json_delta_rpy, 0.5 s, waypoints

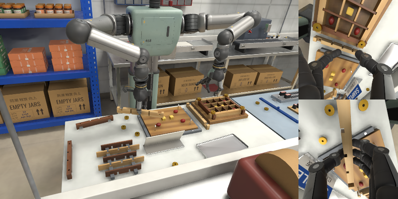R 375 -164 111, -7 2 -100, -90 43 7, 12, tips 0 -15 144, 23 14 146, 0 14 146, -23 14 146. L 378 275 172, 0 -1 -100, 95 30 0, 28, tips 0 24 145, 23 -101 131, 0 -22 147, -23 -103 129. Base. Camera 1255 -424 713, -82 29 -50, 31 95 4

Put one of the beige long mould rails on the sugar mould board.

{"right": {"position": {"x": -72.7, "y": 163.3, "z": -7.7}, "rotation": {"roll": 0.1, "pitch": 0.3, "yaw": 25.7}, "grip": 0.00, "thumb": {"thumb_x": 0.0, "thumb_y": 18.6, "thumb_z": -9.3}, "index": {"index_x": 0.0, "index_y": -10.9, "index_z": -4.0}, "middle": {"middle_x": 0.0, "middle_y": -11.0, "middle_z": -4.0}, "ring": {"ring_x": 0.0, "ring_y": -9.6, "ring_z": -3.8}}, "left": {"position": {"x": -0.2, "y": 0.9, "z": -0.5}, "thumb": {"thumb_x": 0.0, "thumb_y": 0.1, "thumb_z": 0.0}, "index": {"index_x": 0.0, "index_y": -2.7, "index_z": -2.6}, "middle": {"middle_x": 0.0, "middle_y": 0.5, "middle_z": -0.1}, "ring": {"ring_x": 0.0, "ring_y": -0.8, "ring_z": -0.4}}}
